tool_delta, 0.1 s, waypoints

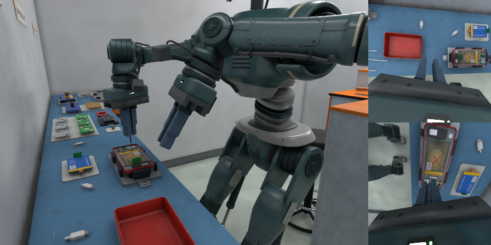R -153 203 631, 0 100 1, -69 1 -72, 9. L -37 155 424, -49 87 -12, -25 -1 97, 16. Base. Camera 290, -1 28 96, 100 2 0

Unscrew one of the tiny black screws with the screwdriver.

R500500500500500541491 L500500500500500501500 B500500500
